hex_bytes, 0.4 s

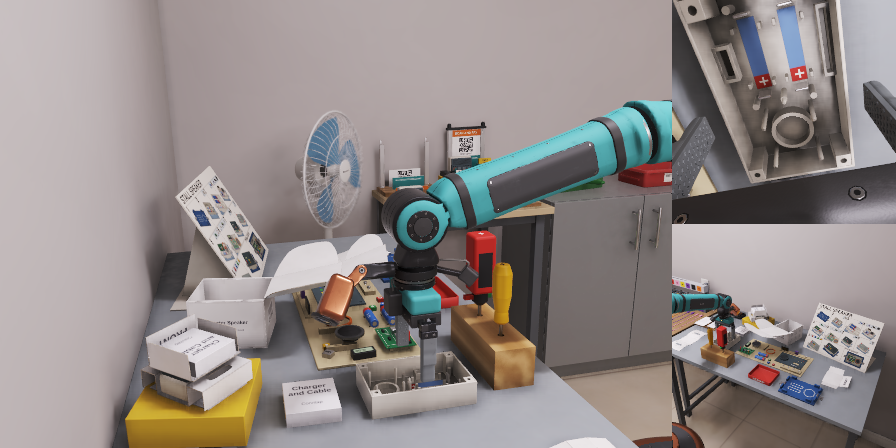R 108 443 836, 0 100 0, 20 0 -98, 110. Camera 515, -1 26 97, 100 4 0

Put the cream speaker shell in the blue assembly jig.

80F7E795B80080381D000
